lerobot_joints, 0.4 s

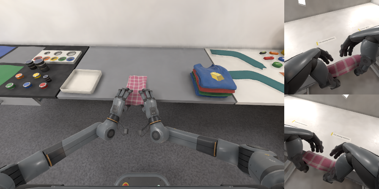R joints 23 38 -71 90 -92 -59 143, 535 2 775, 86 37 -35, 39 -2 92, 63, tips 17 8 124, 27 87 125, 6 89 124, -16 87 121. L joints 9 45 -49 93 -114 -43 163, 542 73 772, 82 -44 -36, -39 2 -92, 65, tips 17 -8 124, 27 -89 124, 6 -90 124, -16 -88 121. Torso joints 544. Base. Head 0 50. Camera 127 0 1294, 64 0 -77, 0 -100 0
{"right_j1.pos": 23.3, "right_j2.pos": 38.3, "right_j3.pos": -70.5, "right_j4.pos": 90.2, "right_j5.pos": -91.7, "right_j6.pos": -59.2, "right_j7.pos": 142.9, "right_grip.pos": 66, "right_thumb_x.pos": 16.8, "right_thumb_y.pos": 8.3, "right_thumb_z.pos": 124.1, "right_index_x.pos": 27.3, "right_index_y.pos": 87.4, "right_index_z.pos": 125.0, "right_middle_x.pos": 5.6, "right_middle_y.pos": 89.2, "right_middle_z.pos": 124.5, "right_ring_x.pos": -16.2, "right_ring_y.pos": 87.0, "right_ring_z.pos": 121.1, "left_j1.pos": 9.3, "left_j2.pos": 45.1, "left_j3.pos": -49.2, "left_j4.pos": 93.1, "left_j5.pos": -114.2, "left_j6.pos": -42.9, "left_j7.pos": 163.4, "left_grip.pos": 68, "left_thumb_x.pos": 16.9, "left_thumb_y.pos": -7.6, "left_thumb_z.pos": 123.8, "left_index_x.pos": 27.4, "left_index_y.pos": -89.1, "left_index_z.pos": 124.4, "left_middle_x.pos": 5.6, "left_middle_y.pos": -89.8, "left_middle_z.pos": 124.3, "left_ring_x.pos": -16.3, "left_ring_y.pos": -87.9, "left_ring_z.pos": 120.7, "t1.pos": 543.6, "forward.pos": 0.0, "left.pos": 0.0, "turn_left.pos": 0.0, "pan.pos": 0.0, "tilt.pos": 50.0}

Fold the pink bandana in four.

{"right_j1.pos": 21.6, "right_j2.pos": 39.3, "right_j3.pos": -70.8, "right_j4.pos": 93.2, "right_j5.pos": -92.0, "right_j6.pos": -60.1, "right_j7.pos": 141.1, "right_grip.pos": 56, "right_thumb_x.pos": 16.8, "right_thumb_y.pos": 16.4, "right_thumb_z.pos": 124.2, "right_index_x.pos": 27.1, "right_index_y.pos": 81.3, "right_index_z.pos": 124.9, "right_middle_x.pos": 5.6, "right_middle_y.pos": 84.5, "right_middle_z.pos": 124.8, "right_ring_x.pos": -15.1, "right_ring_y.pos": 80.6, "right_ring_z.pos": 121.1, "left_j1.pos": 6.3, "left_j2.pos": 45.9, "left_j3.pos": -48.1, "left_j4.pos": 96.0, "left_j5.pos": -115.0, "left_j6.pos": -42.8, "left_j7.pos": 162.6, "left_grip.pos": 56, "left_thumb_x.pos": 17.0, "left_thumb_y.pos": -17.3, "left_thumb_z.pos": 123.8, "left_index_x.pos": 27.2, "left_index_y.pos": -81.7, "left_index_z.pos": 124.7, "left_middle_x.pos": 5.6, "left_middle_y.pos": -86.8, "left_middle_z.pos": 124.3, "left_ring_x.pos": -16.1, "left_ring_y.pos": -81.5, "left_ring_z.pos": 120.7, "t1.pos": 542.6, "forward.pos": 0.0, "left.pos": 0.0, "turn_left.pos": 0.0, "pan.pos": 0.0, "tilt.pos": 49.9}
